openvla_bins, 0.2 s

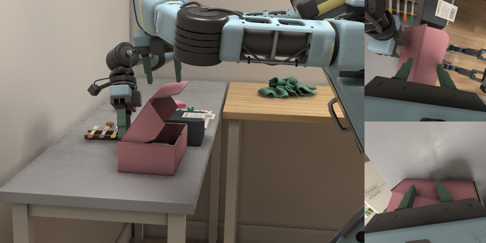R -148 37 1550, 4 98 -20, 10 20 97, 50. L -44 -108 1489, 11 87 47, 99 -5 -14, 60. Base. Camera 1250, 2 -97 -24

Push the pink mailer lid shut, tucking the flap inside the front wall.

128 128 128 128 128 128 116 132 140 130 129 129 137 140 128 128 128
